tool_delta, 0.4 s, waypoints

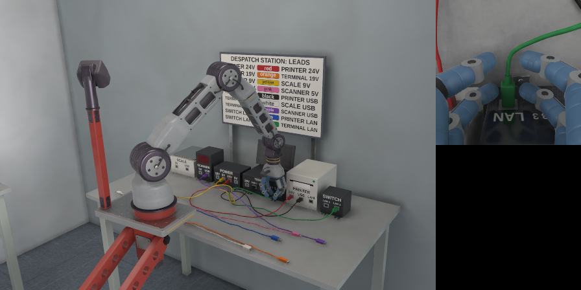R 214 813 1744, 0 100 0, -79 0 61, 22, tips 18 -18 146, 18 19 146, -18 19 147, -18 -19 147. Base. Camera 1661, -1 31 95, 100 4 0

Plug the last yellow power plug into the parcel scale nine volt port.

R521503472500500499521t500489500i500510501m500511500r500489500 B500500500
